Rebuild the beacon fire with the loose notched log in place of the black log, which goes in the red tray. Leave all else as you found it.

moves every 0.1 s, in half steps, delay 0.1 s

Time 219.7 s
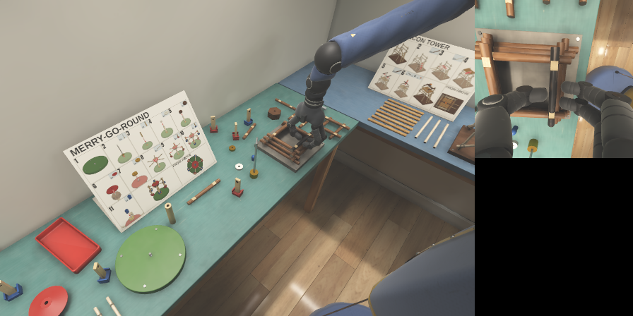C546 R567680446500600500572500431017t500479658i515519660m485518660e663542446

Rt500503500i500495500m500495500
Rt500504500i500495500m500495500
Rt500504500i500495500m500495500
Rt500504500i500495500m500494500
Rt500501500i500495500m500498500
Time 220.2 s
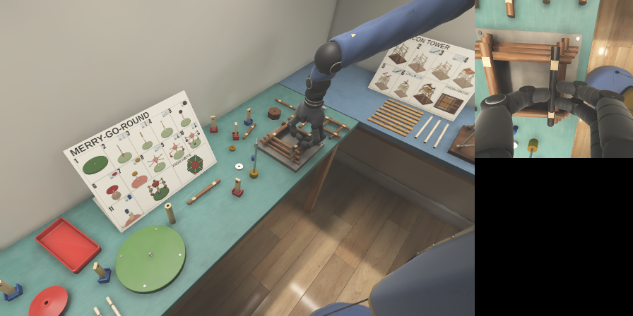C546 R567680446500600500572500431007t500483659i515512661m485512661e664542446

Rt500501499i500499499m500499499
Rt500503497i500498498m500497497
R500498498t500505496i500497497m500496497
R500488498t500506497
R500476498i500496498m500495498
R498460498
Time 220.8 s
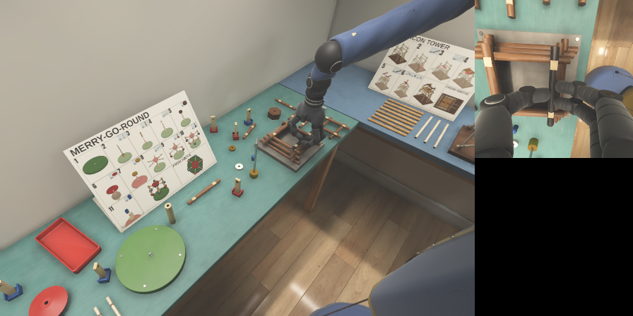C546 R567678446500600500572500431007t500483659i515512660m485512660e664541446

R498446496500504500500e508470488
R498432494500528500500e512468488
R496424494500558500500e516476491
R494428492500576500500e514488495
R494440492500582498500e510498500
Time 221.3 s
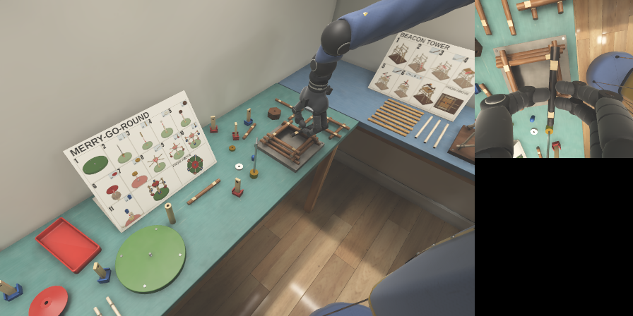C546 R567661445499600501542501409006t500483659i515512660m485512660e668533443

R494444490498584498500e506496498
R492446488498584500500e504494498
R491446486500584498500e502494498
R491446486500584498500e493468484
R489446486500584498500e493460478
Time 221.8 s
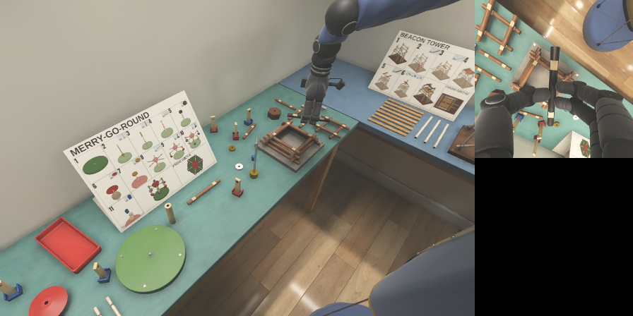C546 R565648443500600500471500404006t500483659i515512660m485512660e670531442

R489440484500582500500e495458476
R491440484500574500500e497454472
R491444486500560500500e497464478
R494464490500534500500
hold
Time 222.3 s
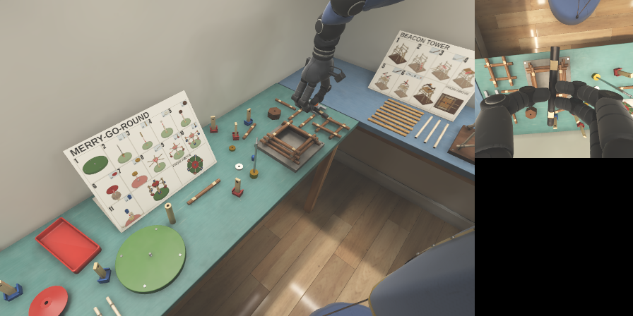C546 R563632439500600501418500443006t500483659i515512660m485512660e669518435

R498498498498502498500
hold
hold
R500498496
B499505503
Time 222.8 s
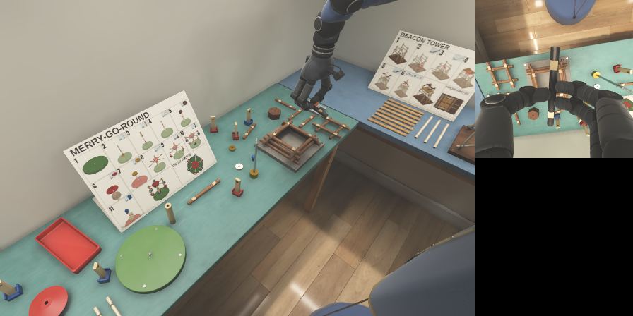C546 R563632439500600500417500444006t500483659i515512660m485512660e669518435

B497513508
R494498496 B494522513
B492531518
B490539523
R500498496502500500500 B487546528
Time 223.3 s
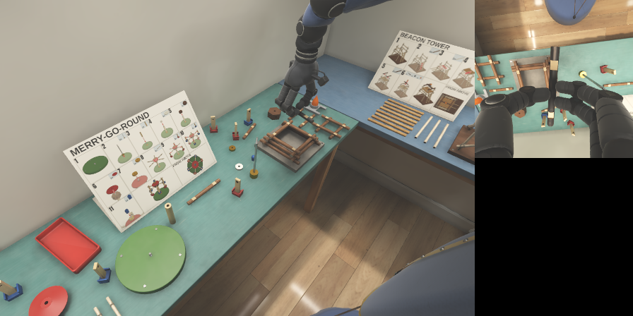C546 R546632429500600500420500440006t500483659i515512660m485512660e654518430

B485553532
B484558536
B483562538
R498498498 B482565539
B481566540
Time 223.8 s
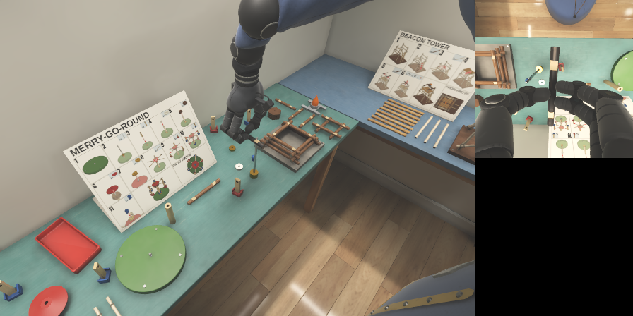C546 R502632397500600500428500430006t500483659i515512660m485512660e612518413

B481567541
B482565540
B483562537
B484558535
B486552532
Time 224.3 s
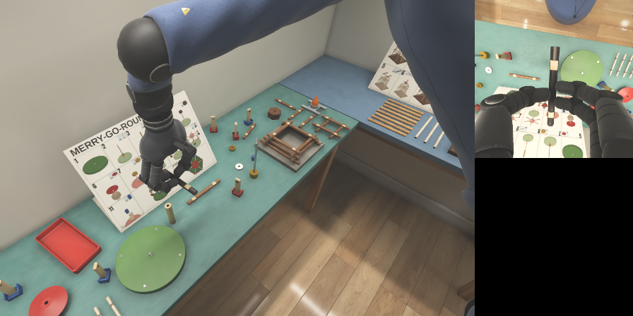C546 R454632350500600500440501420006t500483659i515512660m485512661e556518380

B487546528
B489540524
B492531518
B494522513
B497513508
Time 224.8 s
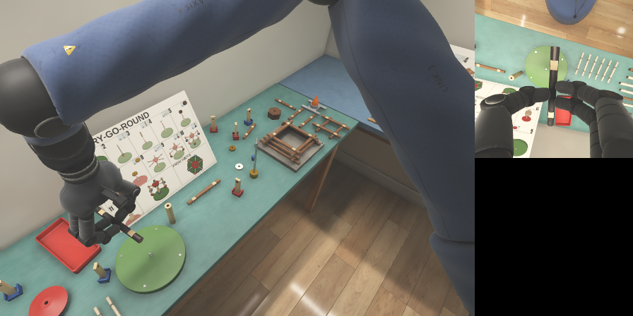C546 R434632324500600501447501415006t500483659i515512660m485512661e535518364

hold
hold
hold
hold
hold
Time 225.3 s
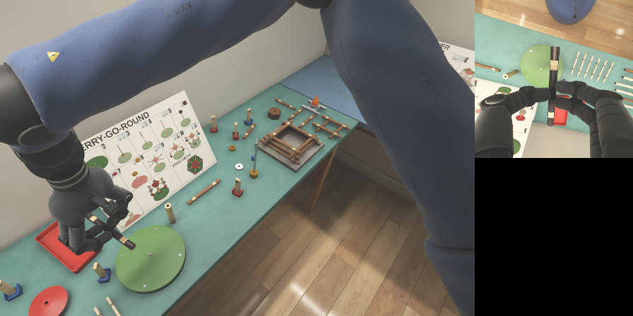C546 R432632322500600500448500415006t500483659i515512660m485512661e531518361

hold
hold
hold
R480506505
R456516512
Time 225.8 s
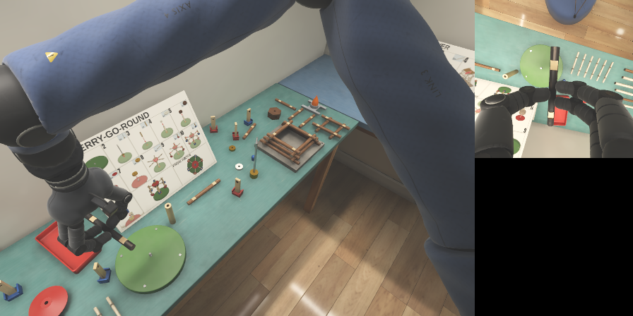C546 R432632322500600500448500415006t500483659i515512660m485512661e531518361

R435528519
R421532525e439530480
R415536527e433532475
R413536527e431536473
R413534527e431540471
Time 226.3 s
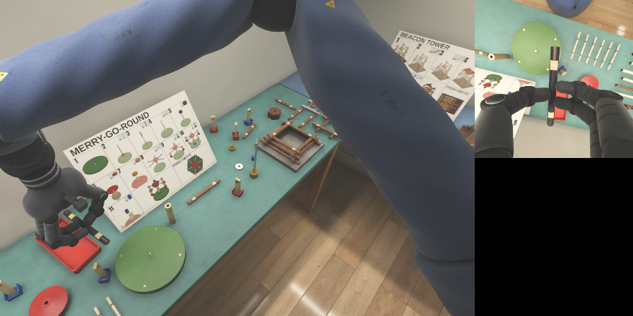C546 R409642330501600499448500415006t500483659i515512660m485512661e512527354

R413534529502502502500e431544467
R411536529e428546461
R411538531e426550457
R413540529e428556457
R419548527e428562455
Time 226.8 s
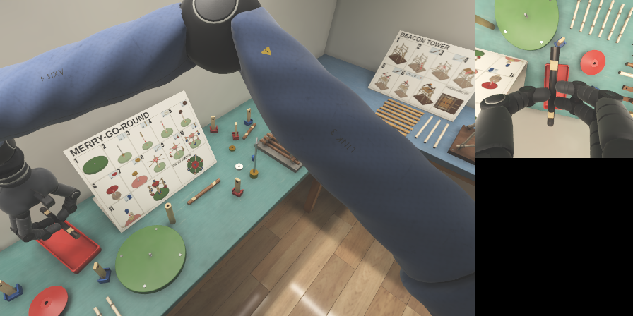C546 R385653339501600499447500415006t500483659i515512660m485512661e492539343

R437566520e439568464
R454580514e455572480
R476586507e470568495
R492582500e482560505
R500566498e490550508
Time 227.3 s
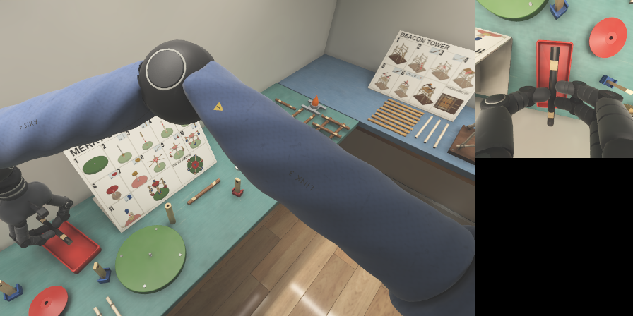C546 R375672343501600500447500415006t500483659i515512660m485512661e482553337

R502548498e492538504
R502520498500500502500
R502506496
hold
hold
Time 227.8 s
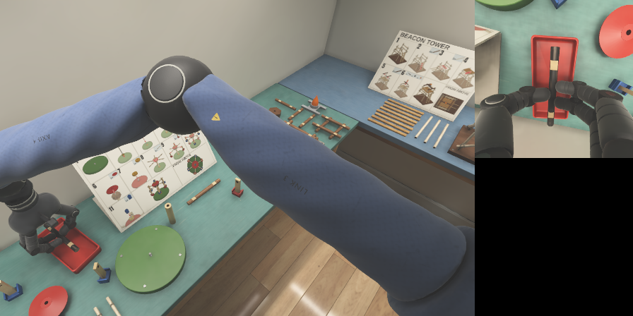C546 R375681342500600500447500415006t500483659i515512660m485512661e481559339

hold
R502518500494500490500
R502538500489500480500
R498540496489500482500
R498528496496500490500
R502512498500500496500
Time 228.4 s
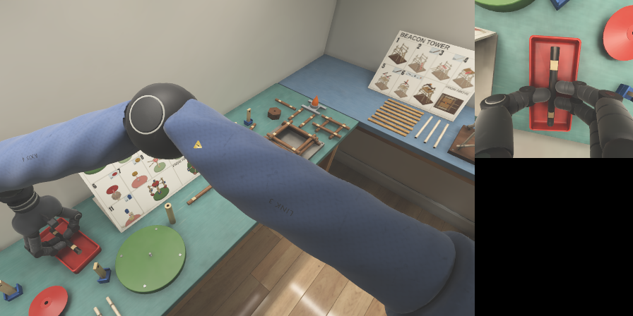C546 R375688343510599493447499415006t500483659i515512660m485512661e473568331

hold
R502498498
hold
hold
hold
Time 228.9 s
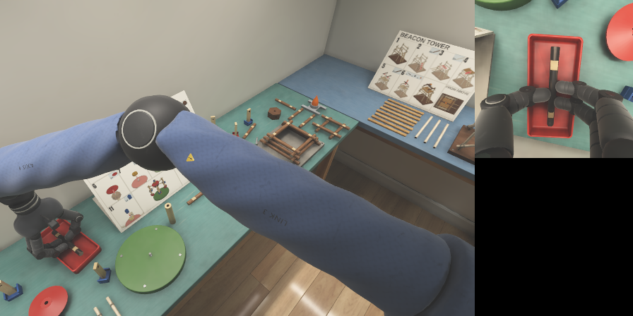C546 R375690342512599493447500415006t500483659i515512660m485512661e471570329

R502496498t500503498i500498499m500498499
R502494498t500499500i500499500m500500501
R502494498t500498500i500502500m500502500
R502494498t500497500i500503500m500503500
Rt500494500i500507500m500508499
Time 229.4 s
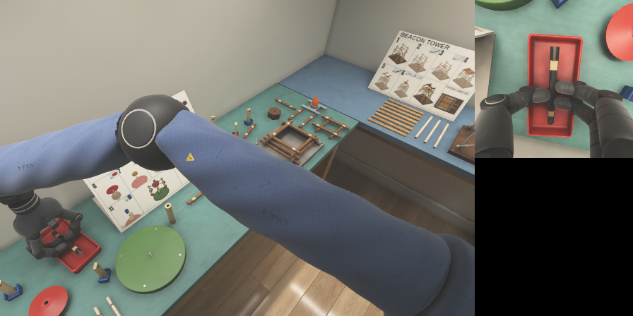C546 R375690343512599493447500415007t500482659i515512660m485512661e471570329

Rt500496500i500508500m500508499
hold
hold
R500486498
R500472498
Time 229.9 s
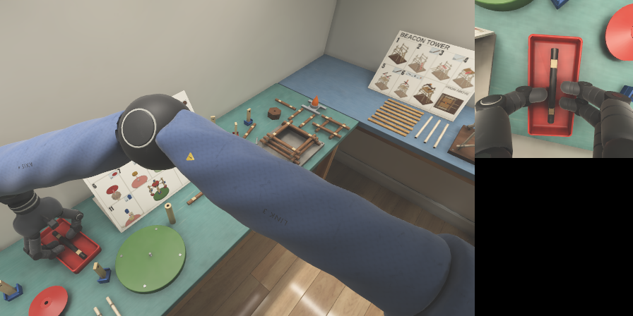C546 R375689343512599493447500415020t500477659i515520660m485520660e471570329

R502456498
R504444498
R502424498
R502412496
R506402490e499448474
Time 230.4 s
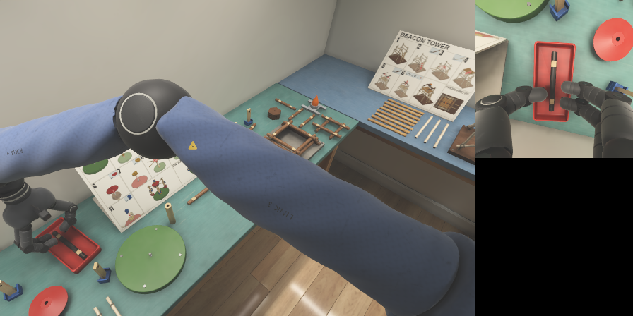C546 R375677343511599493447500415021t500477659i515521660m485521660e473562329

R513406477498498498500e505442478
R524426453498482500500
R537454429500462502500
R543476414498442504500
R543490410496426506500
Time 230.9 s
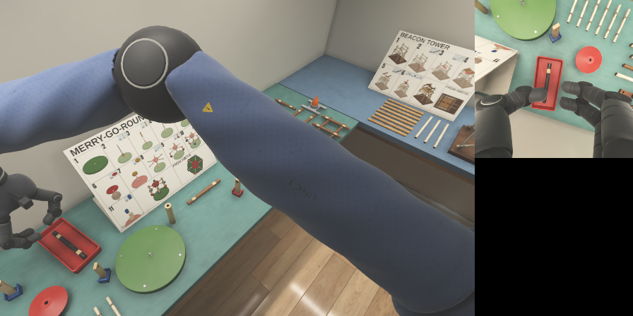C546 R381655331511599495465499406021t500477659i515521660m485521660e482540329

R543498412496418508500
R541498416498416508500e526450495
R541498418498416508500e524448487
R541498414496414506500e521452485
R543498414496418506500e520458487
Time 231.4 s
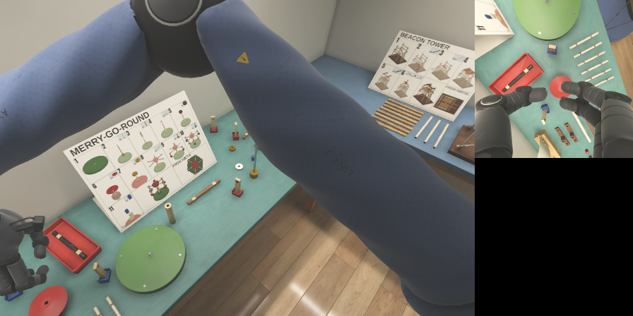C546 R392655308505600501541499409021t500477659i515521660m485521660e490524327

R541498414496426506500e518464487
R537498425496442506500e514472489
R530498439496460504500
R517498463498480502500
R506498488498494500500
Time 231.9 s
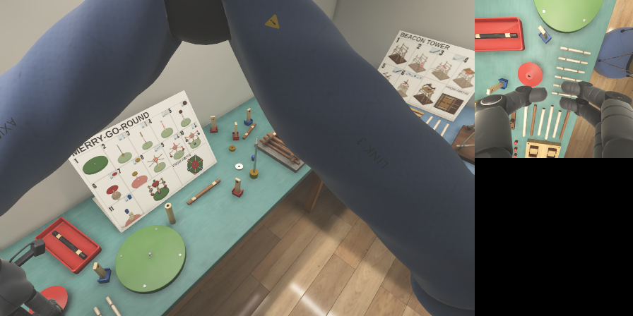C546 R400655290500600501582501443021t500477659i515521660m485521660e493516324

hold
hold
hold
R500498496 B501495499
B502487496
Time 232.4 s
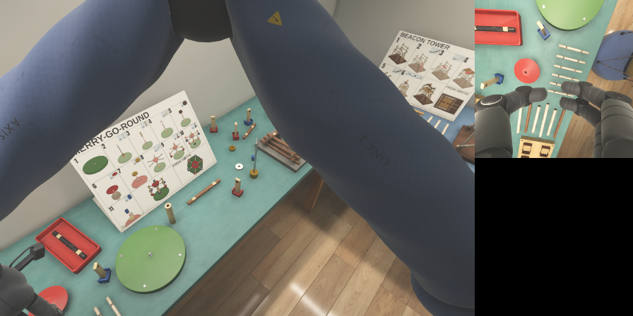C546 R401655289500600500584500445021t500477659i515521660m485521660e494516325

B502478493
B503468490
B505460487
B506453485
B506446483
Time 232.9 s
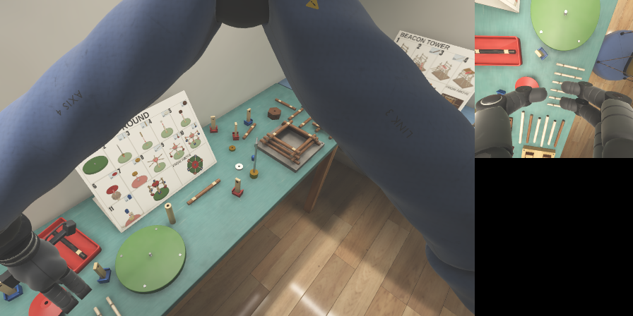C546 R412655304500600500582500442021t500477659i515521660m485521660e506516337

B506441482
B506437480
B507435479
B507435480
R500498498 B507435480
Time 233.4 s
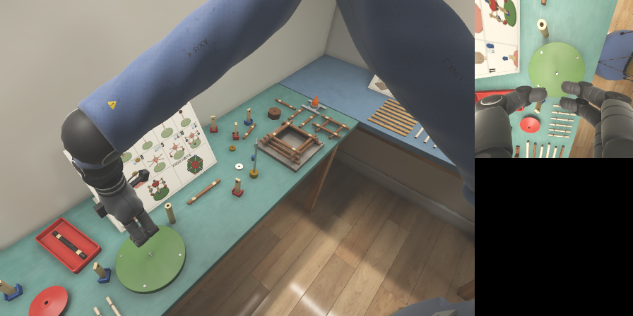C546 R444655343500600500577500436021t500477659i515521660m485521660e543516372

B507437480
B506442482
B505447483
B505453485
B504461488
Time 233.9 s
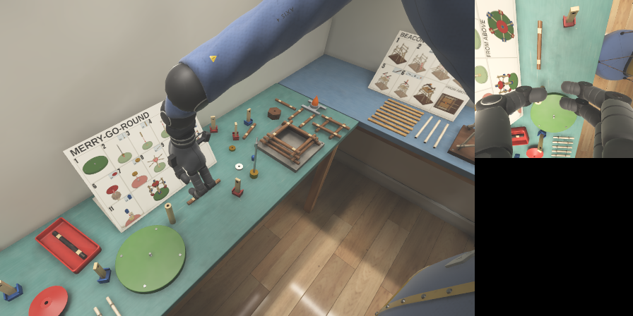C546 R472655373500600500573500432021t500477659i515521660m485521660e569516392

B503469490
B503479493
B502488496
hold
hold
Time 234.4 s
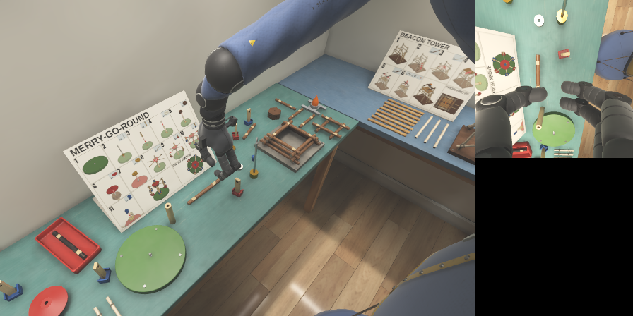C546 R486655387500600500571500429021t500477659i515521660m485521660e584516404

hold
hold
hold
hold
hold
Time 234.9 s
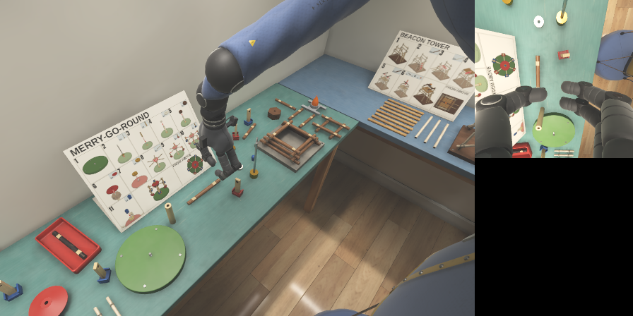C546 R487655387500600500571500429021t500477659i515521660m485521660e585516404

R488516502t500497500i500503500m500503500
R474536509t500495500i500505500m500505500
R463556515
R455568520
R455578518502498500500e450580508
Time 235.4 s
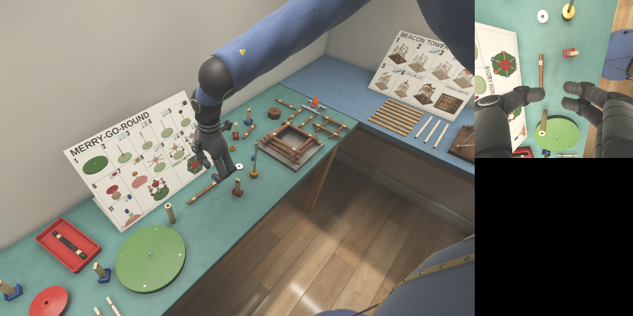C546 R482662389500600499571499429029t500473659i515525660m485525660e579522404

R462582513e457592520
R474582509e469602533
R486578505e479592531
R496562502e485562517
R500542498e490536506
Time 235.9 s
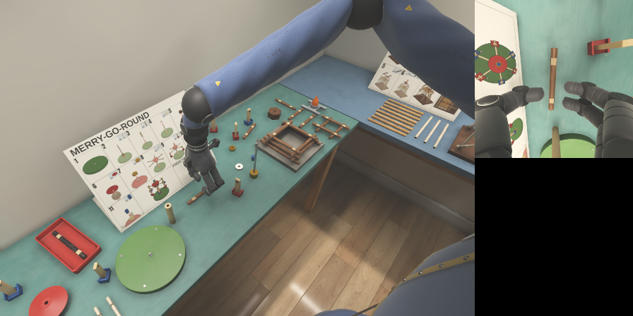C546 R473687394501600499571499430031t500472659i515526660m485526660e568548410

R502520496e494522504
R502506498e498510502
R500498500
hold
hold
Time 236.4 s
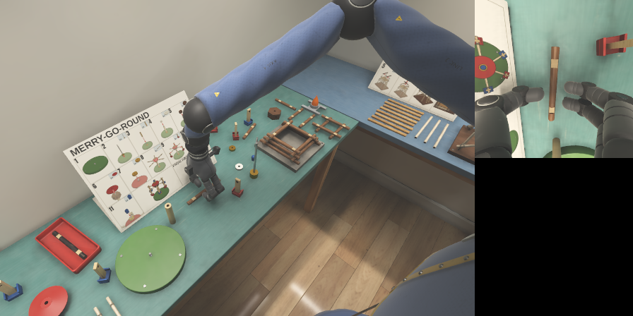C546 R473691394500600500571500430031t500472659i515526660m485526660e568550410

hold
hold
hold
R502496500
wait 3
R502510500t500507500i500495500m500495500
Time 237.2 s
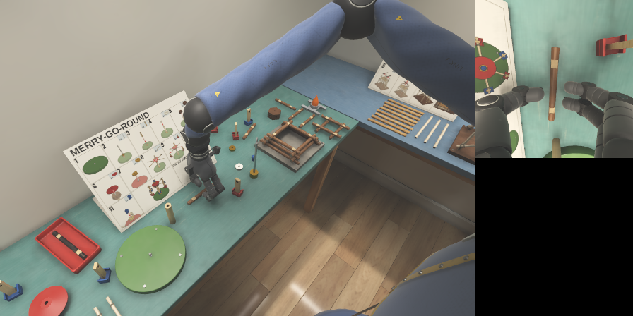C546 R473691394500600500571500430031t500472659i515526660m485526660e568550410

R504520500
Ri500495500m500495500
R502502498t500503500i500495500m500495500
Ri500495500m500495500
Rt500502500i500495500m500495500
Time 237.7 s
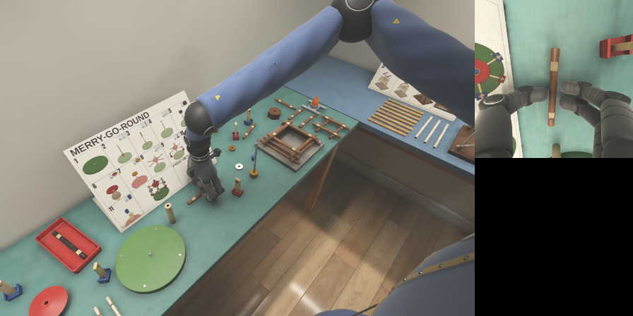C546 R474694394500600500571500430017t500480659i515519660m485519660e568552411

Rt500503500i500495500m500495500
Rt500504500i500495500m500495500
Rt500504500i500495500m500495500
Rt500504500i500495500m500495500
Rt500500499i500499500m500499500
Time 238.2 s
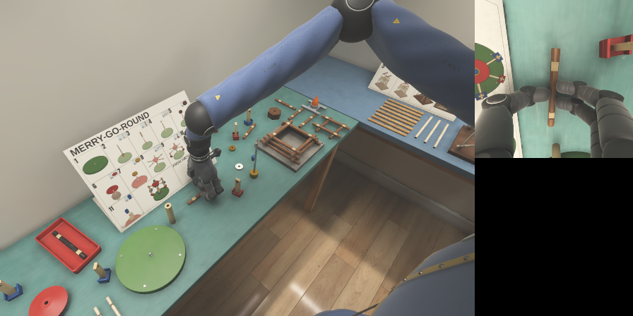C546 R474694394500600500571500430006t500483660i515512661m485512661e568552411

Rt500502498i500498499m500499499
Rt500504496i500497497m500497497
Rt500506496i500496497m500496497
R500498498
Ri500495498m500495498
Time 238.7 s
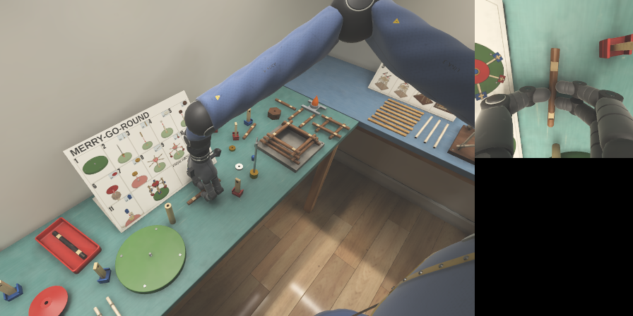C546 R474694394500600500571500430007t500483659i515512660m485512660e568552411

R500494498
R500472498
R500448498
R502422498
R506406498e522442491
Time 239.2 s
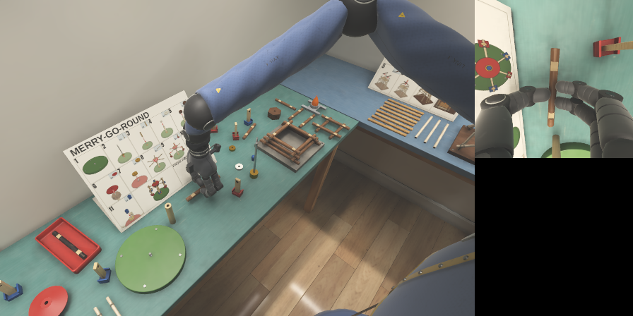C546 R474684394500600500571500430006t500483659i515512660m485512660e570545410

R524404495e534436499
R546416492e548440512
R574444489e561454528
R596474488e568468539
R604492486498498498500e570478543
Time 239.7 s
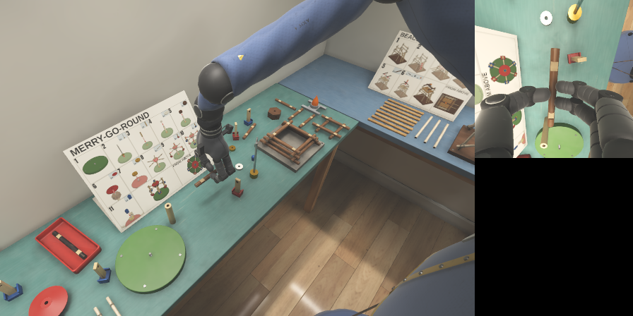C546 R486667392500600501571501430006t500483659i515512660m485512660e581531413

R603496484e568484541
R603500484e568486539
R603498484
R603498484
R606500486
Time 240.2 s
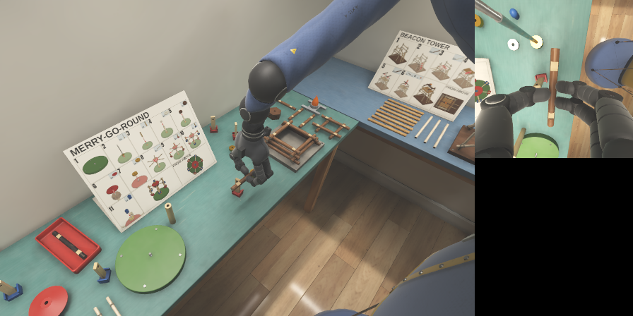C546 R515666388499600500572501430006t500483659i515512660m485512660e601525423

R604500492e571490531
R600498506e575488529
R587498533e579494531
R574500559e583500533
R559500580
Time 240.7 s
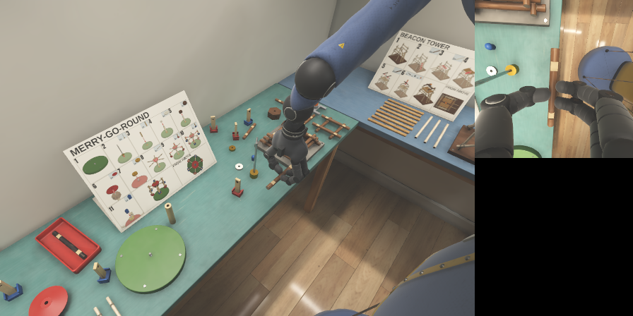C546 R541666392499600500572501430006t500483659i515512660m485512660e622522432

R548498592
R542496594
R540496593502498500500e567504517
R542498594e571522525
R542498592e575544535
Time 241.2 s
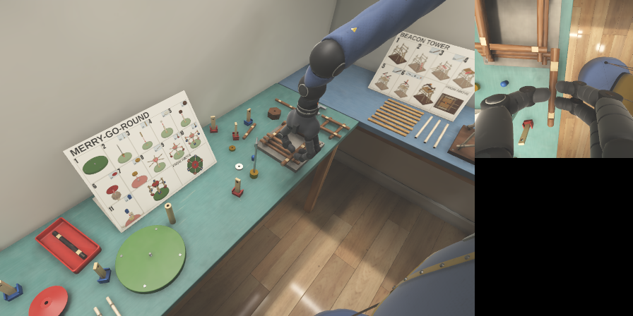C546 R555666420499600500573500431006t500483659i515512660m485512660e648525440

R542500592e569544529
R539502591e565550530
R535514583e551552528
R529530569
R516538539
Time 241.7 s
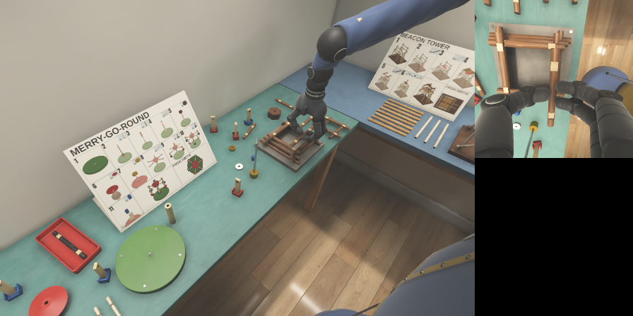C546 R566669442500600499573500431006t500483659i515512660m485512660e663535447

R504538512e503544518
R500522498e505546518
Re506534512
R500498496
hold
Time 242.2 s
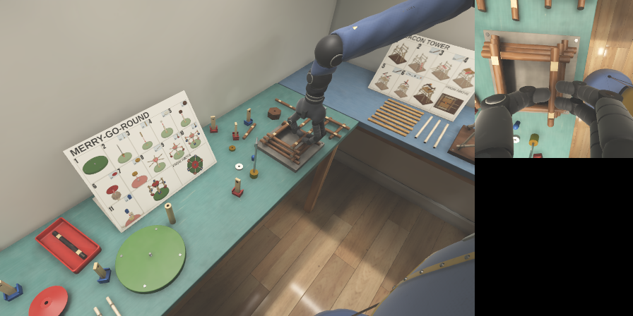C546 R567676446500600500572500431006t500483659i515512660m485512660e666545450

hold
hold
hold
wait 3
R500506498
R502516500
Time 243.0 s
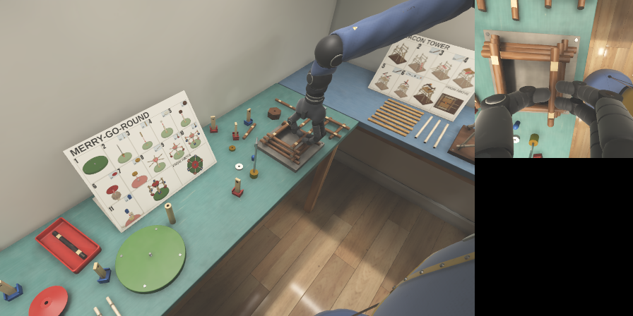C546 R567676446500600500572500431006t500483659i515512660m485512660e666545450

R502516500
R500510498
R500504496
R500502496
hold
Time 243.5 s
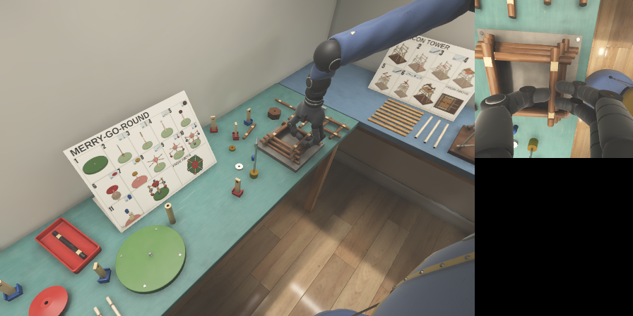C546 R567680446500600500572500431006t500483659i515512660m485512660e665547451

hold
Rt500504498i500496498m500496498
R500500498t500502499i500499499m500499499
Rt500499500i500501500m500501500
Rt500498500i500503500m500503500
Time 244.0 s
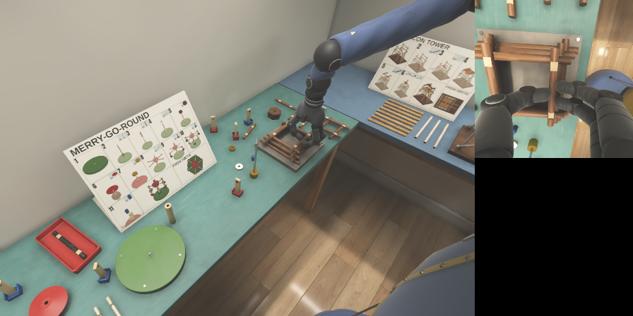C546 R567680446500600500572500431007t500483659i515512660m485512660e665547451

Rt500496500i500504500m500504500
R500494498t500495500i500505500m500505500
R500472498t500490501i500512500m500512500
R504448502500504500500t500493500
R523436519500526500500
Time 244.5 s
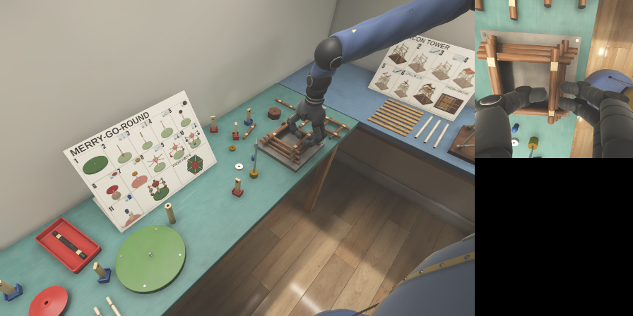C546 R568675446500600500572500430027t500473659i515523660m485523660e667545450

R543438538500550500500e558484492
R556460552500570500500e564500496
R560482558500584498500e564516502
R560496556500590498500e560526504
R558498552500590498500e558526502
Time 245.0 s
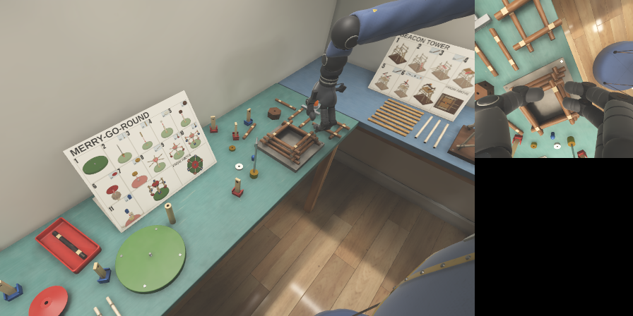C546 R581666459500600500521500402031t500472659i515526660m485526660e681544449

R558498552500588500500e556528500
R560502554500588498500e554528500
R560522556502586498500e546536502
R552548548502574498500e536546507
R535570531500544500500e520548509
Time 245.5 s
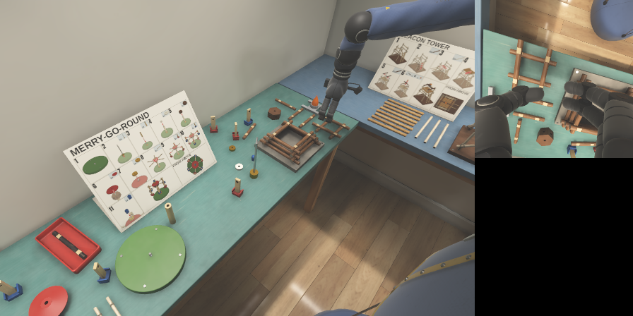C546 R599672475500600499437500422031t500472659i515526660m485526660e699554449

R515580513502514500500
R502568500502502500500
R500548496
R500522496
R500506496
